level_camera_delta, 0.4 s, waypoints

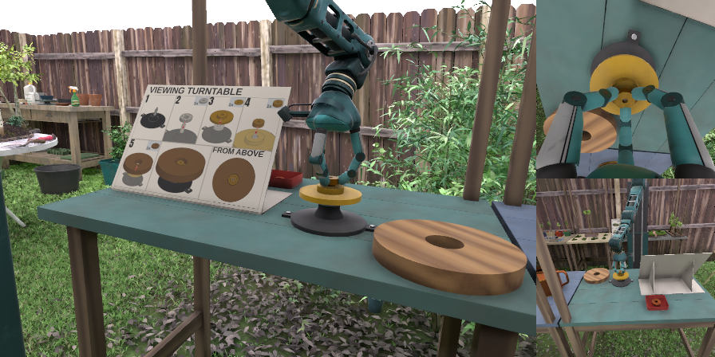R 126 146 680, 3 100 3, 64 -5 76, 24, tips 0 -21 151, 17 10 151, -18 10 151. Base. Camera 239, 1 22 98, 100 -3 0

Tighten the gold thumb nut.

R500499498501602501485t500523487i474485482m528482480 B500500500
